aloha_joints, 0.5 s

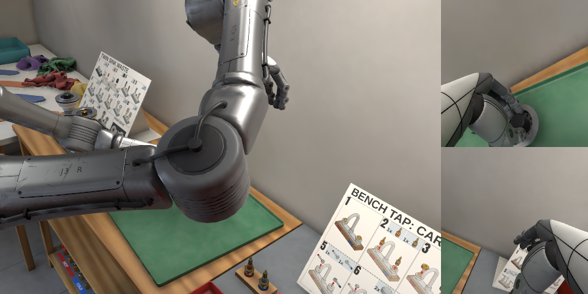R joints 88 54 -49 90 -111 94 -130, 667 -142 489, 0 0 -100, 100 0 0, 104, tips 9 -10 133, 25 112 135, 7 113 135, -11 113 131. L joints 45 21 -47 68 11 -73 72, 781 174 37, 0 0 -100, -92 -39 0, 21, tips 15 -30 134, 27 -67 136, 7 -68 135, -11 -43 65. Torso joints 853. Base. Camera 239 -785 843, 42 75 -51, 88 -46 5
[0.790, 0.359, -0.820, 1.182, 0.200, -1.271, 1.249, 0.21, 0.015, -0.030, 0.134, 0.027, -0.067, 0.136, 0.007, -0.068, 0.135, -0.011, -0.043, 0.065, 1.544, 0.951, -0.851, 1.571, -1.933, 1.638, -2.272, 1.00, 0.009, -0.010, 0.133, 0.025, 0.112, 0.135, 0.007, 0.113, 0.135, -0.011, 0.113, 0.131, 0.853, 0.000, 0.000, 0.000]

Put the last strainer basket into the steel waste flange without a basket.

[0.769, 0.452, -0.784, 1.360, 0.242, -1.373, 1.220, 0.06, 0.016, -0.043, 0.131, 0.025, -0.059, 0.133, 0.006, -0.064, 0.133, -0.011, -0.045, 0.061, 1.545, 0.951, -0.850, 1.573, -1.933, 1.639, -2.271, 1.00, 0.009, -0.010, 0.133, 0.025, 0.112, 0.135, 0.007, 0.113, 0.135, -0.011, 0.113, 0.131, 0.853, 0.000, 0.000, 0.000]
